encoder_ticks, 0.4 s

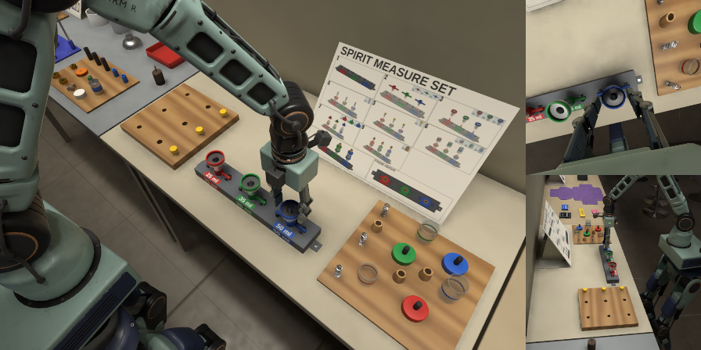R joints 24 30 -12 113 10 37 -34, 399 -251 952, 0 -1 -100, -14 -99 1, 59. Torso joints 422. Base. Camera 49 -462 1587, 49 38 -78, 55 -83 -6
2322,2394,1911,3339,2157,2467,1658,59,422,0,0,2048

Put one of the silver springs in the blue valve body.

2320,2386,1909,3338,2154,2475,1660,60,422,0,0,2048
